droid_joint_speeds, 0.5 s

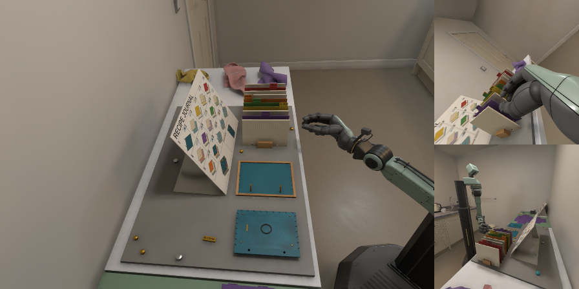R joints 84 -11 113 -1 -12 91, 174 -550 125, 68 -74 0, -74 -68 0, 11, tips 19 41 149, 31 71 150, 8 71 150, -13 49 80. Torso joints 617. Base. Camera 875 8 817, -36 -65 -67, -83 55 -8

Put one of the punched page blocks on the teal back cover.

[-0.23, 0.15, -0.15, -1.09, -0.08, 1.07, 0.91, 0.000, 0.000, 0.000, 0.000, 0.000, 0.000, 0.000, 0.000, 0.000, 0.000, 0.000, 0.000, 0.000, 0.000, 0.000, 0.000]
